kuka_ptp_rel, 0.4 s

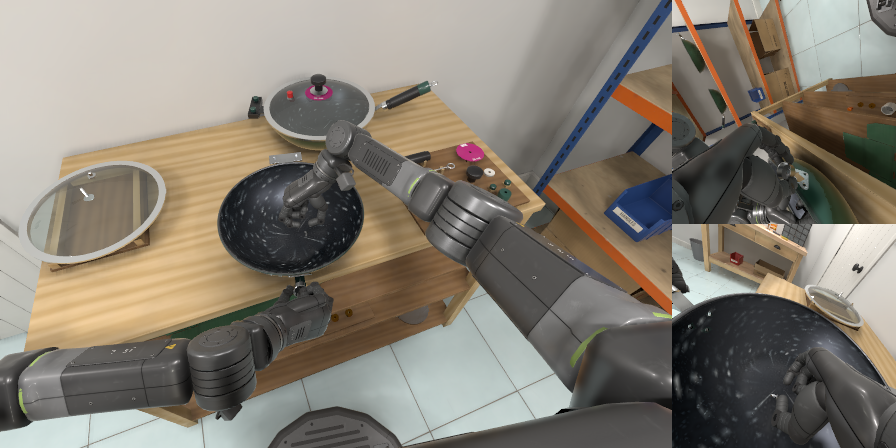R joints 61 6 -61 36 92 -75 -66, 530 -22 28, -21 1 -98, 7 100 0, 7, tips 17 31 106, 18 63 108, 7 44 74, -10 40 66, -22 39 60. L joints 45 36 -92 132 -3 -61 -24, 336 2 90, 87 -1 -49, 19 93 31, 18, tips 15 -28 124, 24 -59 125, 6 -63 125, -10 -43 56, -22 -42 51. Torso joints 385. Base. Head -10 52. Camera 67 -12 630, 60 -11 -79, -17 -98 0

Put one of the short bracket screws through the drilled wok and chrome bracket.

R: PTP_REL {A1 -0.16, A2 -1.14, A3 0.28, A4 -2.68, A5 0.06, A6 0.28, A7 -2.02}
L: GRIP(3.2)
